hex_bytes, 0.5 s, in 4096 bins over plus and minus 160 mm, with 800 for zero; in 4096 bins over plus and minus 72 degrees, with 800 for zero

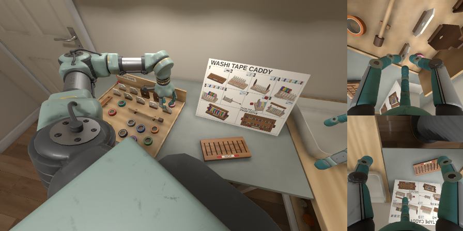R 384 277 116, 0 100 0, -75 0 66, 142, tips 0 -82 147, 71 41 147, -71 41 147. L -40 512 485, 3 100 6, -58 -3 81, 22, tips 0 19 147, 16 -9 146, -16 -9 146. Base. Head 42 52. Camera 593, 0 79 62, 100 0 0

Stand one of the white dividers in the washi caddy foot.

8008008008008008000008008008008008008008008008007F97CE9397F57FA7F2D84800800800800800800800800800800800800800800
